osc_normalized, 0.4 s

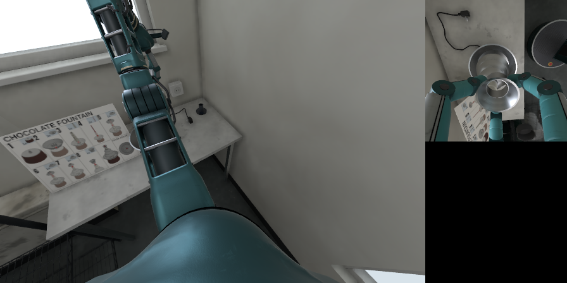R 627 233 428, 1 -1 -100, -100 7 -1, 33, tips 0 -24 152, 23 14 152, -20 12 152. Base. Head 0 51. Camera 106 0 688, 63 0 -78, 0 -100 0

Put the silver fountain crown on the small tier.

[-0.128, 0.450, -0.105, -0.001, 0.015, 0.169, 0.75, 0.000, 0.000, 0.000, 0.000, 0.000, 0.000, 0.000, 0.000, 0.000, 0.000, 0.000, 0.000, 0.000, 0.000]
